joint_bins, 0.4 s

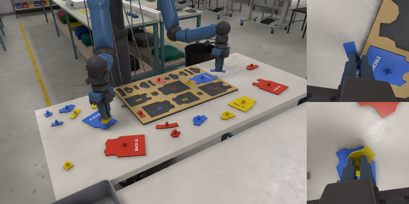R joints 41 7 104 0 -111 -48, 378 -471 62, 1 -1 -100, 14 -99 1, 12. L joints 2 12 98 0 -109 -11, 506 229 62, 1 0 -100, -16 -99 0, 10. Torso joints 746. Base. Camera 1100 -909 630, -60 60 -53, 73 68 -4

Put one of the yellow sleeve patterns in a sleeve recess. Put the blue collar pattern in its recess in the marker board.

107 81 181 127 123 136 1 119 102 162 128 120 90 0 128 128 128 128
